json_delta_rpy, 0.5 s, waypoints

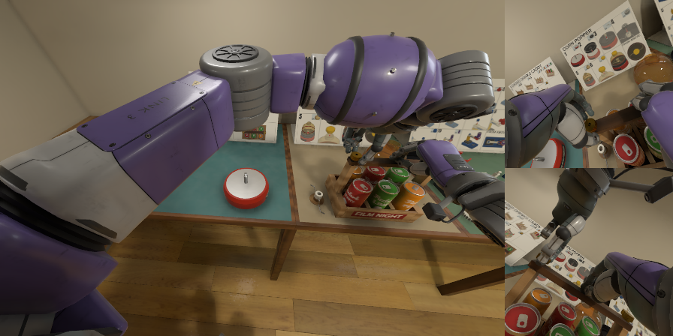R 644 -134 189, 63 28 -72, 66 31 69, 0, tips 16 52 121, 25 55 126, 6 55 126, -10 42 59. L 606 -34 199, 0 -2 -100, -81 -58 1, 33, tips 15 -22 124, 24 -70 126, 6 -71 125, -10 -40 66. Base. Head 29 44. Camera 173 40 477, 63 35 -69, 49 -87 0

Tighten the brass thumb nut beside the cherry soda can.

{"right": {"position": {"x": 1.8, "y": 0.9, "z": -13.9}, "rotation": {"roll": -0.3, "pitch": 1.6, "yaw": -0.1}, "thumb": {"thumb_x": -0.1, "thumb_y": -2.9, "thumb_z": 1.3}, "index": {"index_x": -1.2, "index_y": -5.2, "index_z": -1.4}, "middle": {"middle_x": -0.2, "middle_y": -6.5, "middle_z": -2.0}, "ring": {"ring_x": 0.0, "ring_y": 0.0, "ring_z": 0.1}}, "left": {"position": {"x": 0.0, "y": 0.0, "z": -2.0}, "rotation": {"roll": 0.6, "pitch": 0.9, "yaw": 40.0}, "grip": 0.19, "thumb": {"thumb_x": 0.1, "thumb_y": -8.1, "thumb_z": 0.0}, "index": {"index_x": 0.0, "index_y": 9.3, "index_z": 0.1}, "middle": {"middle_x": 0.0, "middle_y": 8.1, "middle_z": 0.1}, "ring": {"ring_x": 0.0, "ring_y": 0.0, "ring_z": 0.1}}, "base": {"forward": 0.3, "left": -0.4, "turn_left": 0.0}}
